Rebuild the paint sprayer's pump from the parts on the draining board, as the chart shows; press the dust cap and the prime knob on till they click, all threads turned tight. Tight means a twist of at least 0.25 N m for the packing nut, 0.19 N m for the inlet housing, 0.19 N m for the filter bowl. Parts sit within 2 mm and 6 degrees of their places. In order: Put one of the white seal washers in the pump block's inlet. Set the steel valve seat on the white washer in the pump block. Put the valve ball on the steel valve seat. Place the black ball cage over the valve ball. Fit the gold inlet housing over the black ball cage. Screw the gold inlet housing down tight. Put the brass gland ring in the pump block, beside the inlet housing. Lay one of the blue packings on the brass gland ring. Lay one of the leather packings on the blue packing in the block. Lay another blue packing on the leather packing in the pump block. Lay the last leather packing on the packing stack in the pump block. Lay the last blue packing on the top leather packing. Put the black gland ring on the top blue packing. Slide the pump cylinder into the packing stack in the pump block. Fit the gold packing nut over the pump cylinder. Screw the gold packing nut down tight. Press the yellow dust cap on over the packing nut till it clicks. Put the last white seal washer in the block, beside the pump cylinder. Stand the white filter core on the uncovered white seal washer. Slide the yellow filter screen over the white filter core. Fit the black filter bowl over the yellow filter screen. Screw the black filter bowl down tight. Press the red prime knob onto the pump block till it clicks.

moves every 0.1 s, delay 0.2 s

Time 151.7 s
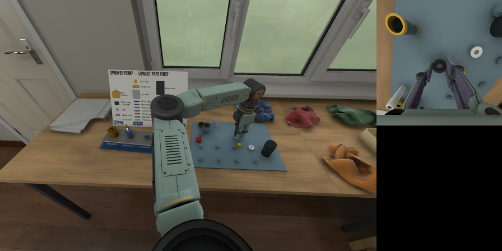C544 R563636379500600500527500404029e482571333

R445487498e456497481
R443487498
R444487498
R445488498
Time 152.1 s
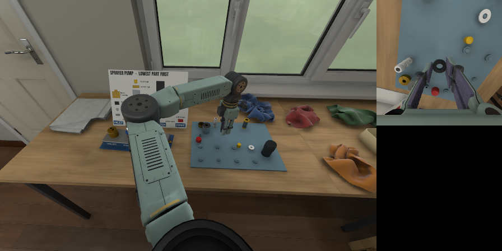C544 R541630379501600500527500404029e464568325

R443489498
R444490497
R444489498
R445489498
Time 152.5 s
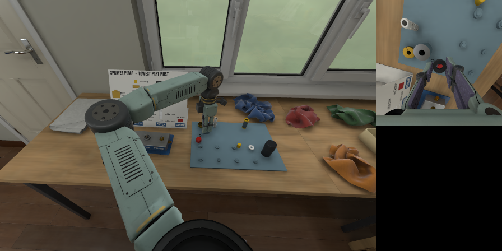C544 R518625377500600500527500404029e450566314

R443488498
R444489498
R445489498
R444489498
